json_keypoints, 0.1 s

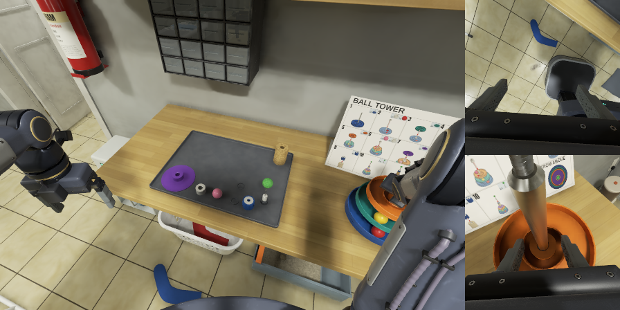R 427 -523 144, 43 -51 -74, -76 -65 0, 58. L 328 353 250, 0 0 -100, 9 -100 0, 110. Base. Head 0 45. Camera 54 -1 691, 71 0 -71, 0 -100 0
{"right": {"points": [375.0, -461.9, 233.6, 456.9, -497.7, 144.4, 397.1, -548.4, 144.4]}, "left": {"points": [328.3, 353.4, 370.1, 334.1, 288.3, 250.3, 321.8, 417.8, 250.0]}, "base": [0.0, 0.0, 0.000], "head": [-0.004, 0.784]}

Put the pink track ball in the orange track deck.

{"right": {"points": [363.9, -441.0, 252.0, 446.3, -475.4, 162.7, 387.5, -527.2, 162.7]}, "left": {"points": [327.4, 353.7, 370.3, 333.2, 288.6, 250.6, 320.9, 418.0, 250.1]}, "base": [0.1, 0.1, 0.000], "head": [-0.002, 0.784]}
